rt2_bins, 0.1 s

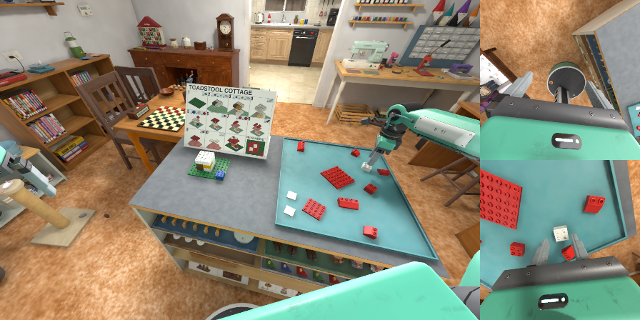R 536 -675 65, 1 0 -100, 69 -72 0, 46. L 416 378 265, -1 0 -100, 39 -92 0, 110. Base. Camera 135 -19 560, 71 -16 -68, -22 -98 0

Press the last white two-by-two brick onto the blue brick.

0 128 127 127 128 128 128 149 128 128 128 128 128 128 0 128 128 128
